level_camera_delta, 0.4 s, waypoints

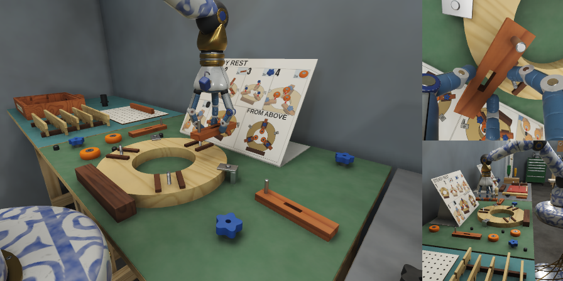R 1 174 574, -1 100 -2, -76 1 64, 43, tips 0 -32 147, 24 14 146, -24 14 146. Base. Camera 279, 0 35 94, 100 1 0

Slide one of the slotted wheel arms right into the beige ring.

R453520546500507500485t500505499i499497499m501497499 B500500501
